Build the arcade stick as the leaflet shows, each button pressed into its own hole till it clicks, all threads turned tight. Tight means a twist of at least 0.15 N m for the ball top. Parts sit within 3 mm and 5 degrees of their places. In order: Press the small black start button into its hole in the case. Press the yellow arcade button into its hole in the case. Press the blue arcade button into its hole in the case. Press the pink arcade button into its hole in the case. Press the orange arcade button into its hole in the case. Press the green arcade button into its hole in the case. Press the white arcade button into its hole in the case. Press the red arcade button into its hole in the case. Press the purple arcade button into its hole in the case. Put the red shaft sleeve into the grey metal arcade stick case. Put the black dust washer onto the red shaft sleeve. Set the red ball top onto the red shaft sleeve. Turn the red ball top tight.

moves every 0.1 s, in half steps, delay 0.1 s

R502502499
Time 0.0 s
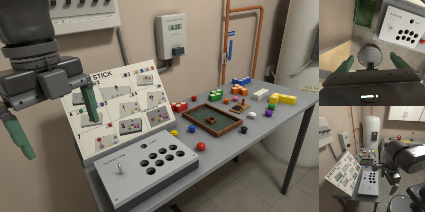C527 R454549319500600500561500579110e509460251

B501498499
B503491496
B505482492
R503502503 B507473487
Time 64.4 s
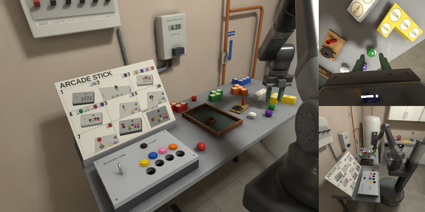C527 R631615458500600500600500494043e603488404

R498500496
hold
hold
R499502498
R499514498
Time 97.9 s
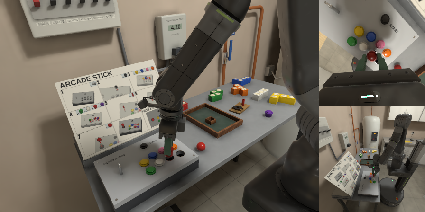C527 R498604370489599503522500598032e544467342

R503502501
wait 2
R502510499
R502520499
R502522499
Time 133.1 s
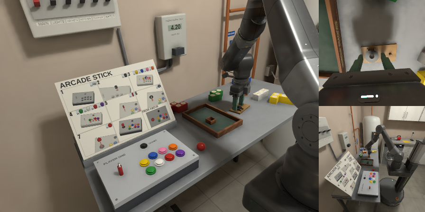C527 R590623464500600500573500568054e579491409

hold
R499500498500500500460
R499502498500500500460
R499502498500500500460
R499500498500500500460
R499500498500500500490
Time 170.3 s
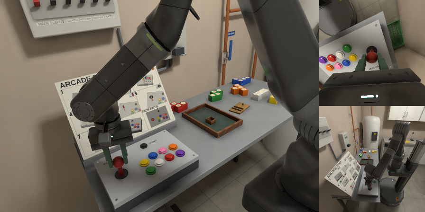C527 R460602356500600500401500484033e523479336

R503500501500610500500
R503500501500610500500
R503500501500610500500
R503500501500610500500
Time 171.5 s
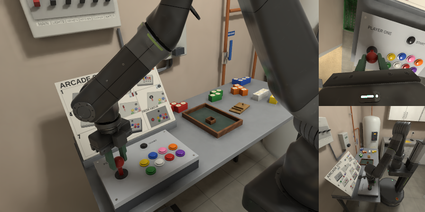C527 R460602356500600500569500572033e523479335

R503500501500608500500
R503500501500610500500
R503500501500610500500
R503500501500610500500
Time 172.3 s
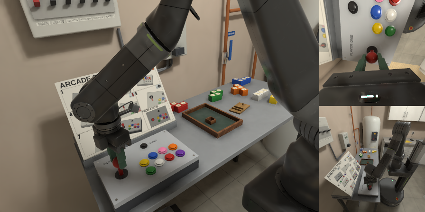C527 R460602356500600500567500425033e523479335

R503500501500578500500
R503500501500532500500
R503500501500506500500
hold
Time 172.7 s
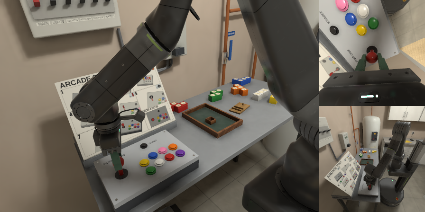C527 R460602356500600500518500402033e523479335

R503500501500500500510
R503500501500500500508
hold
hold
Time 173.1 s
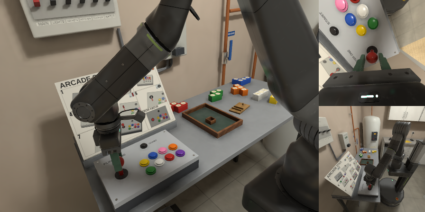C527 R460602356500600500517500401043e523479335

hold
hold
R502502499500498500500
R502502499500466500500
R503502501500422500500
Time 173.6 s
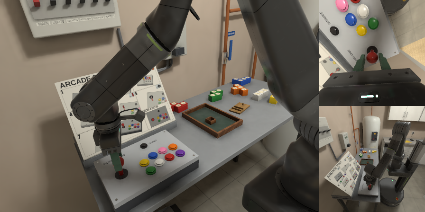C527 R460602356500600500517500402041e523479336

R503500501500398500500
R502500499498392501500
R502500499498390501500
R503502501501390502500
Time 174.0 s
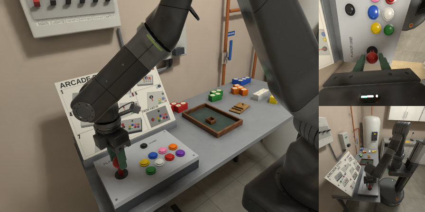C527 R460602356500600500576500435041e522479336

R503502501501390502500
R502500499500390500500
R502500499500390500500
R502500499500390500500
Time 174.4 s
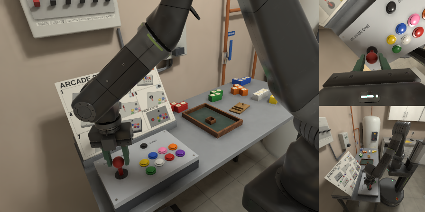C527 R460602356500600500599500512041e523479336

R503500501500392500500
R503500501500392500500
R502502499500390500500
R502502499500390500500
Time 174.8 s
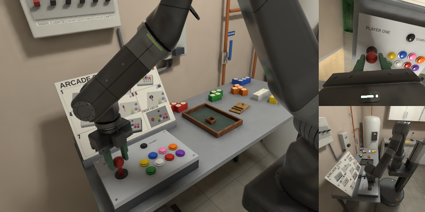C527 R460602356500600500566500575041e523479336

R502500499500390500500
R503500501501390502500
R503500501501392502500
R504502500500392500500
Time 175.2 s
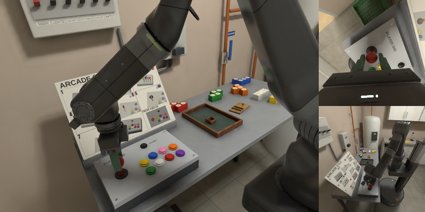C527 R460602356500600500479500598041e523479336

R502502499500390500500
R502500499500390500500
R502500499501390502500
R502500499501390502500
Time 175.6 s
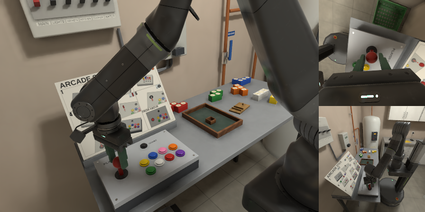C527 R460602356500600499414500551041e522479336

R503500501500390500500
R503500501500392500500
R502502499501392502500
R502502499501390502500
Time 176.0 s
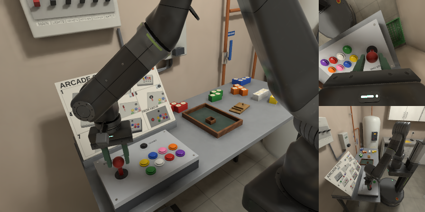C527 R460602356500600500404500471041e523479336

R502500499500390500500
R503500501500392500500
R503502501500424500500
R502502499500468500500
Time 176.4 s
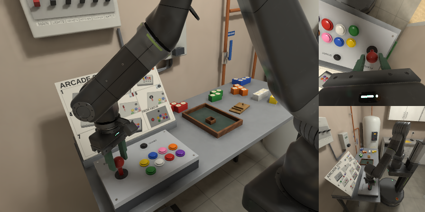C527 R460602356500600500456500410041e523479336

R502500499
hold
R503500501501500502460
hold
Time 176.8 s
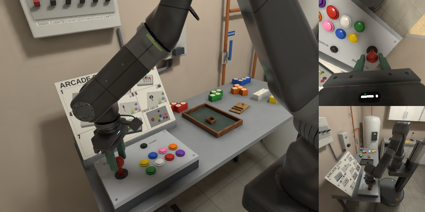C527 R460602356500600500470500405041e522479336

hold
hold
hold
hold
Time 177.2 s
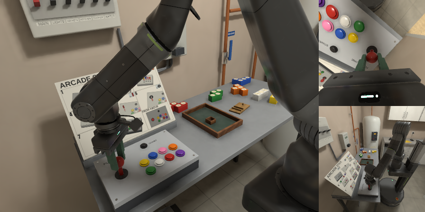C527 R460602356499600500470500405033e523479336

R503502501500502500500
R503502501500534500500
R503502501500578500500
R503502501500602500500
R503502501500610500500
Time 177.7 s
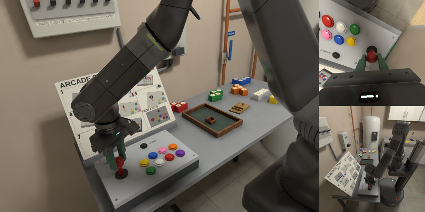C527 R460602356499600500445500417033e523479335

R503502501500610500500
R503500501500610500500
R503500501498610501500
R503500501498610501500
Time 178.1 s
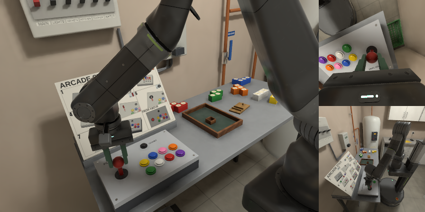C527 R460602356500600500401500484033e523479335

R503500501500610500500
R503500501500610500500
R503500501500610500500
R503500501500610500500
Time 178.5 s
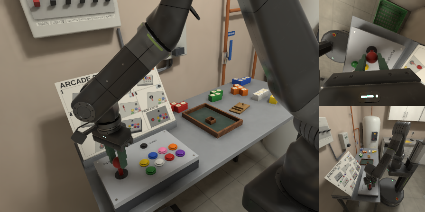C527 R460602356500600500422500563033e523479336

R503500501500608500500
R503500501500608500500
R503500501500610500500
R503500501500610500500
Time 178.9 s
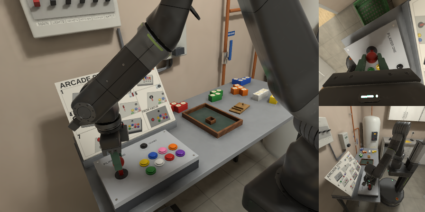C527 R460602356500600500493500600033e523479335

R503500501500610500500
R503500501500610500500
R503500501500610500500
R503500501498610501500
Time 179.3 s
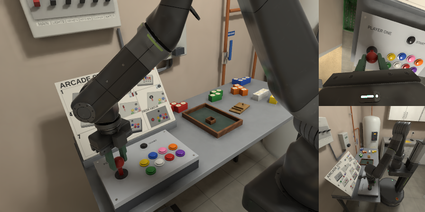C527 R460602356500600500569500572033e523479335

R503500501498610501500
R503500501500610500500
R503500501500610500500
R503500501500608500500
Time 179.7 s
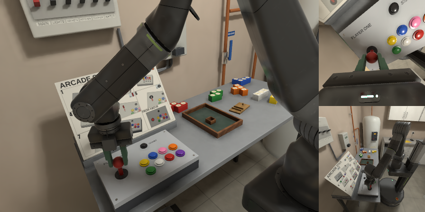C527 R460603356500600500600500498033e523479336

R503500501500608500500
R503500503500610500500
R503500501500610500500
R503500501500608500500
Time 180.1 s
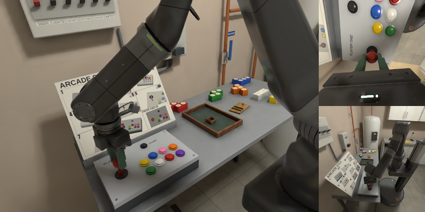C527 R460603356500600500566500425033e523479336

R503500501500578500500
hold
R503500501500506500500
hold
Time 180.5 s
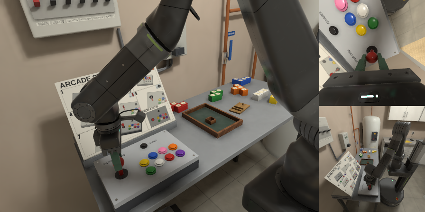C527 R460603356500600500517500401033e523479336

R503500501500500500510
R503500501500500500508
hold
R503500501
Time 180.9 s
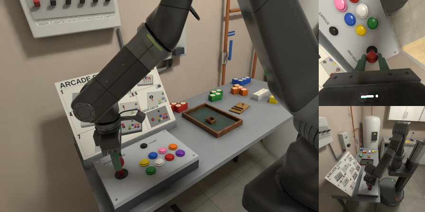C527 R460603356500600500516500401035e523479336

hold
hold
R502502499500498500500
R502502499500468500500
R502502499500426500500
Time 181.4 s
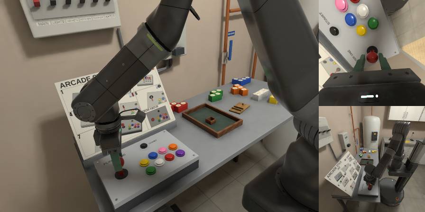C527 R460602356500600500516500401041e523479336

R503500501500400500500
R503500501500394500500
R502500499500396500500
R502502499500396500500
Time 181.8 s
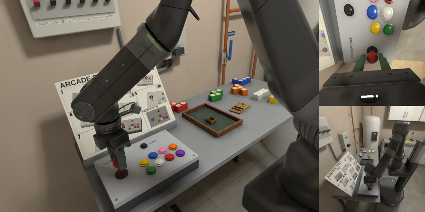C527 R460603356500600500567500426041e522479336

R502502499500394500500
R503500501500394500500
R503500501500394500500
R502500499500396500500
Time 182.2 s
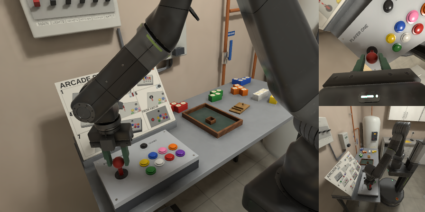C527 R460603356500600500600500506041e522479336

R502502499500396500500
R502502499500394500500
R504500500500394500500
R504500500500396500500
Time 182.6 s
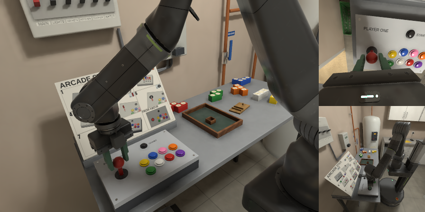C527 R460603356500600500566500575041e522479336

R502500499500396500500
R502502499500394500500
R502502499500394500500
R503500501500396500500
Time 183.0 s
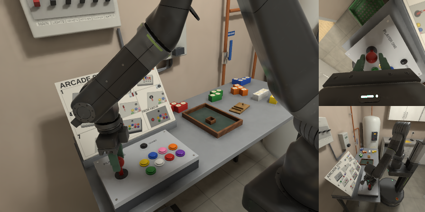C527 R460603356500600500502500600041e522479336

R503500501500396500500
R502500499501394502500
R502502499501394502500
R502500499500394500500
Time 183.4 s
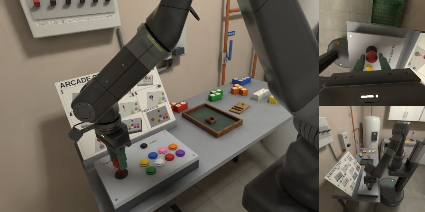C527 R460603356500600500423500564041e523479336

R503500501500396500500
R503502501500396500500
R502502499500426500500
R502500499500470500500
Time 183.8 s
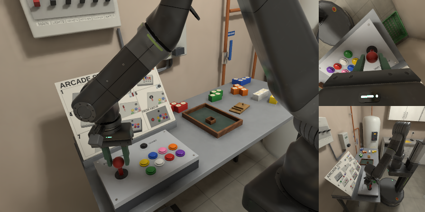C527 R460603356500600500400500490041e522479336

hold
hold
R502502499500500500460
hold
hold
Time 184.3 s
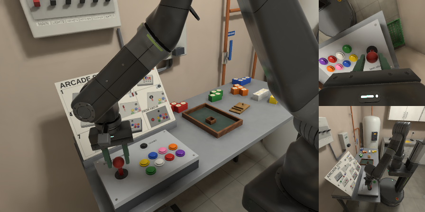C527 R460603356500600500403500477041e522479336

R503500501
hold
R503500501501532502500
R503500501500576500500
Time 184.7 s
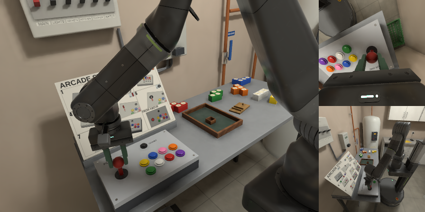C527 R460603356500600500403500477033e522479336

R503500501500600500500
R503500501500606500500
R503500501500606500500
R503500501500606500500
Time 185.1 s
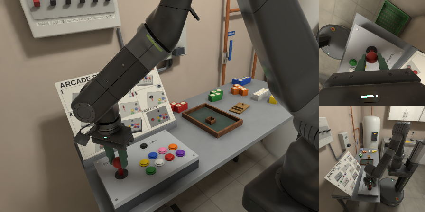C527 R460603356500600500414500551033e522479336

R503500501500606500500
R503500501500606500500
R503500501500606500500
R503500501500606500500
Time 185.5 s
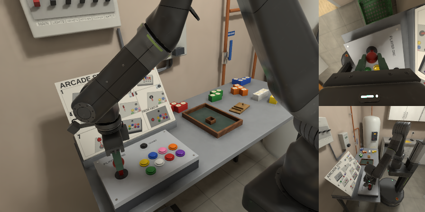C527 R460603356500600500477500597033e522479336

R503500501500606500500
R503500501500606500500
R503500501500606500500
R503500501500608500500
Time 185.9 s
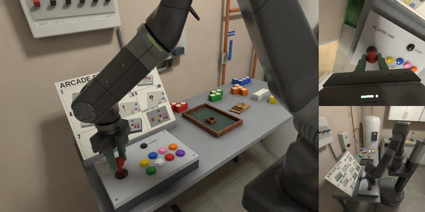C527 R460603356500600500554500584033e522479335

R503500501500608500500
R503500501500606500500
R503500503500606500500
R503498503500606500500
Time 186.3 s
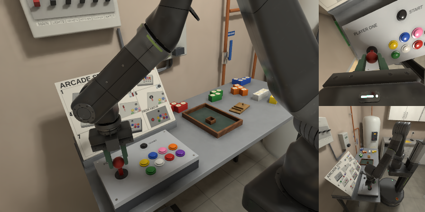C527 R460603356500600500598500519033e522479335

R503498503500606500500
R503498503500606500500
R503498503500576500500
R503498501500534500500
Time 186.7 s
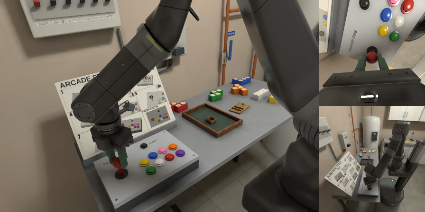C527 R460603356500600500588500452033e522479336

hold
hold
hold
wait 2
R503500501500516500500
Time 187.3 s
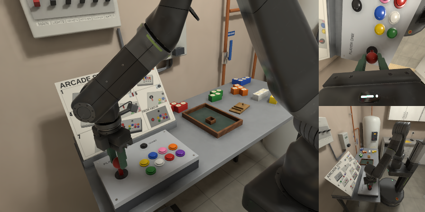C527 R460603356500600500580500439033e522479336

R503500501500530500500
R502500499500524500500
hold
hold
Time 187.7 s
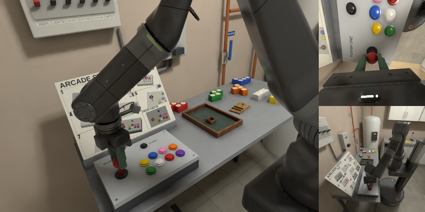C527 R460603356500600500571500430033e522479336

R500500500501502502500
hold
hold
R500500500501502502527
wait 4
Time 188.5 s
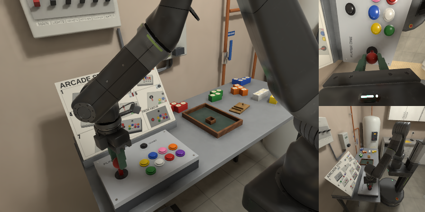C527 R460603356500600500570500429032e522479336

hold
R504496500
R504480500
R502462499
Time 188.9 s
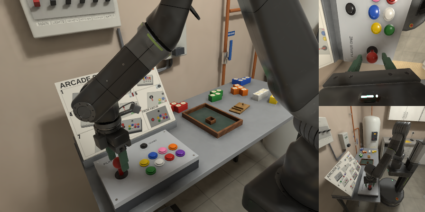C527 R460602356500600500570500428060e523479336

R502442499
R507430495
R518430475
R532438452
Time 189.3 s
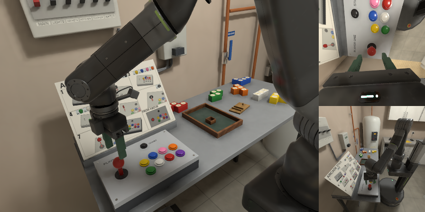C527 R460591356499600500570501428060e530474335

R542446438
R544456433
R543466437
R538472446
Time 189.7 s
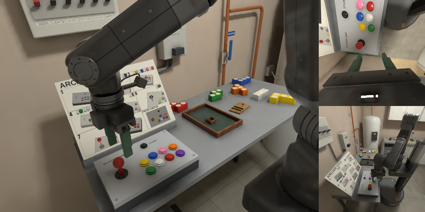C527 R469577342499600500570501428060e543467330

R530478458
R521484468
R513492484
hold
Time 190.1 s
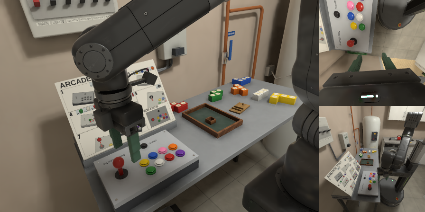C527 R475573333499600500570501428060e552463327

hold
hold
hold
hold
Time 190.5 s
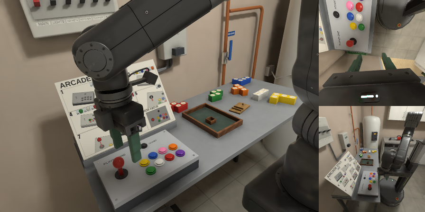C527 R475573333499600500570500428060e552463327

hold
hold
hold
hold
